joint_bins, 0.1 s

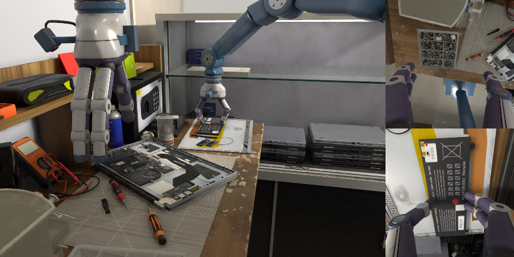R joints 102 40 50 -9 -49 -25, 558 -579 774, 0 0 -100, 99 -14 0, 56, tips 0 -37 145, 12 36 147, -12 36 147. L joints 130 0 65 0 -65 90, 660 225 1010, 0 0 -100, 0 -100 0, 126, tips 0 75 145, 12 -74 147, -12 -74 147. Torso joints 713. Camera 508 638 1153, 10 -94 -32, -99 -10 -1

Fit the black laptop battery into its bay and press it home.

129 128 128 127 127 128 85 128 128 128 128 128 128 128 128 128 128 128 128 128 128 128 255 128 128 128 128 128 128 128 128 128 128
